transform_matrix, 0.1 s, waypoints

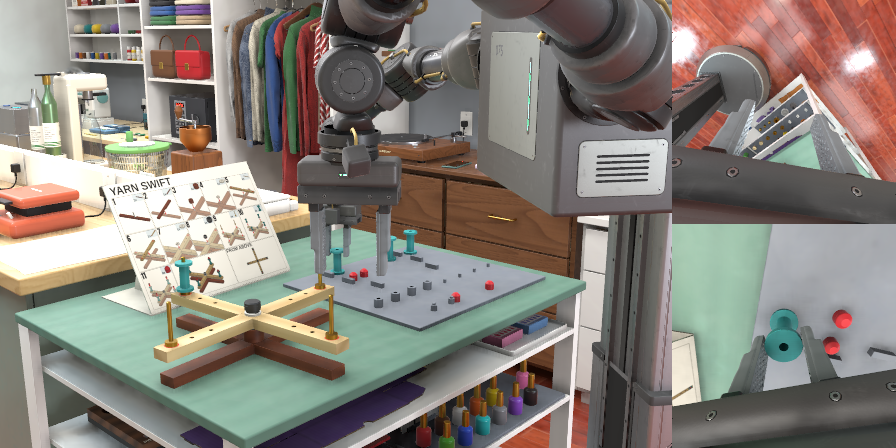R 311 -743 65, 1 0 -100, -91 41 -1, 35. L 401 259 336, 0 0 -100, 96 -27 0, 60. Base. Camera 509 1138 600, -10 -97 -24, -99 11 -1
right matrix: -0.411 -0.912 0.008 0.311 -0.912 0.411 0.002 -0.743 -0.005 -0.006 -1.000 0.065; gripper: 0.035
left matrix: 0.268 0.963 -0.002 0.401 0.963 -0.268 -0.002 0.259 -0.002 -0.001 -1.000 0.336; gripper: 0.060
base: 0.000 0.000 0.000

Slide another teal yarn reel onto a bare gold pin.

right matrix: -0.412 -0.911 -0.004 0.312 -0.911 0.412 0.003 -0.744 -0.001 0.005 -1.000 0.066; gripper: 0.000
left matrix: 0.272 0.962 -0.008 0.401 0.962 -0.272 -0.004 0.259 -0.006 -0.006 -1.000 0.335
